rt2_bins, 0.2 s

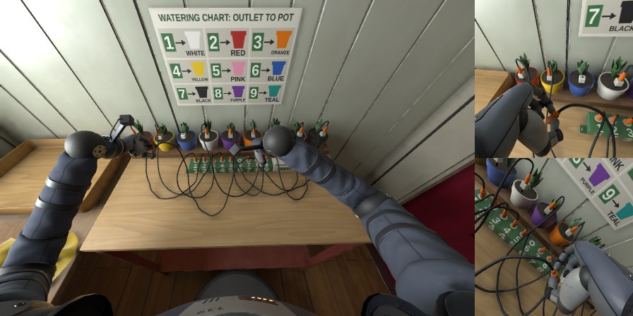R 511 -78 146, 1 -6 -100, 99 15 0, 2, tips 17 35 106, 18 58 108, 6 45 62, -10 43 56, -22 42 51. L 539 305 167, 20 -46 -86, -87 -49 5, 2, tips 18 -34 106, 19 -58 108, 7 -45 63, -11 -43 56, -22 -42 51. Base. Head 0 48. Camera 129 0 592, 67 0 -74, 0 -100 0

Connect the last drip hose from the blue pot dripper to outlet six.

0 152 154 128 150 133 135 255 128 131 127 129 125 127 128 128 128 128 128 128 128 128 128 148 123 131 110 120 136 255 128 128 128 128 128 128 128 128 128 128 128 128 128 128 128 128 128 128 128 128
